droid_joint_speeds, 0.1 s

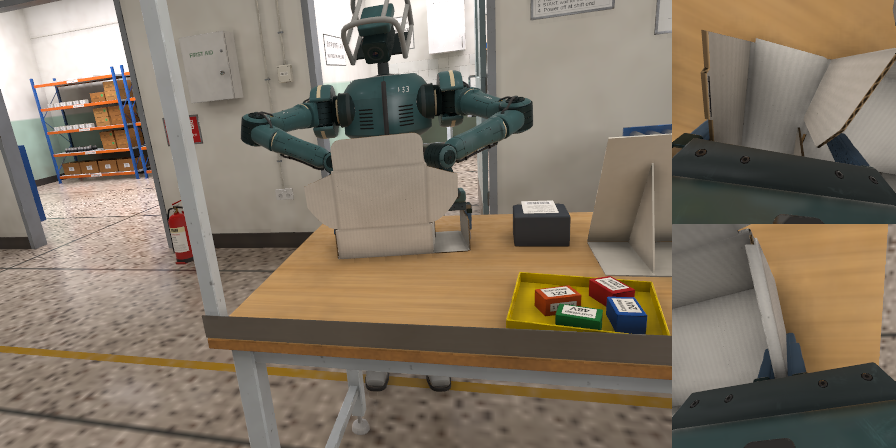R joints 88 33 -109 98 -116 63 -107, 523 -128 21, 35 0 -94, 3 -100 1, 9. L joints 81 28 -96 80 -96 78 -126, 521 136 15, 0 0 -100, 3 -100 0, 110. Torso joints 347. Base. Camera 1680 50 414, -95 -15 -28, -13 99 -11

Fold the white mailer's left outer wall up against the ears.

[0.00, -0.01, 0.00, -0.02, 0.01, 0.00, -0.01, 1.00, 0.24, -0.49, -0.29, -0.24, -0.23, 0.58, 0.31, 0.06, 0.000, 0.000, 0.000, 0.00]
